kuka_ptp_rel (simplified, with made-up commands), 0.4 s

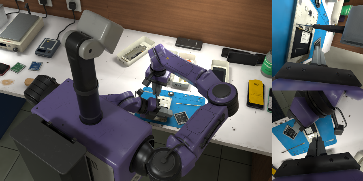R joints 101 12 76 90 73 94 -145, 469 29 97, 0 0 -100, -19 98 0, 7. L joints 17 30 125 123 1 52 90, 442 -57 34, 57 -67 -47, 23 -42 88, 0. Torso joints 613. Base. Camera -346 -445 1165, 54 39 -75, 58 -81 0

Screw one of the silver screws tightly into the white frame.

R: PTP_REL {A1 -3.75, A2 0.87, A3 3.85, A4 0.28, A5 -5.57, A6 3.92, A7 46.89}
R: GRIP(0.0)
L: PTP_REL {A1 -0.05, A2 0.01, A3 0.00, A4 -0.07, A5 0.02, A6 -0.12, A7 0.01}
